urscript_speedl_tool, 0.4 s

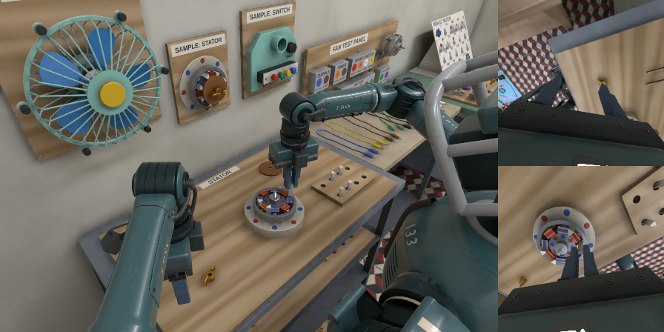R 101 524 640, 0 100 0, 94 0 34, 10. L -123 484 337, 0 100 0, -21 0 98, 70. Base. Camera 642, -1 59 81, 100 1 0

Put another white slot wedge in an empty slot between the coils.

speedl(in_tool([0.000, -0.006, 0.033, 0.00, 0.00, 0.00]), a=5) # right
rq_move(254) # right
speedl(in_tool([0.000, 0.000, 0.000, 0.00, 0.00, 0.00]), a=5) # left
rq_move(92) # left
set_base([0.000, 0.000, 0.000])
